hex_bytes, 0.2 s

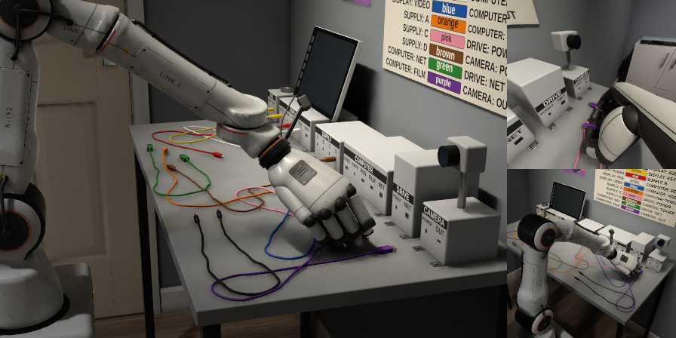R 180 511 1206, 48 83 28, 49 1 -87, 5, tips 25 48 155, 25 86 156, 9 61 105, -14 57 94, -30 56 83. Base. Camera 1327, 0 31 95, 100 1 0

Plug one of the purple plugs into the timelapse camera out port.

7B37FA85A7CE7DB849F6E800800800800800800800800800800800800800800800800800800
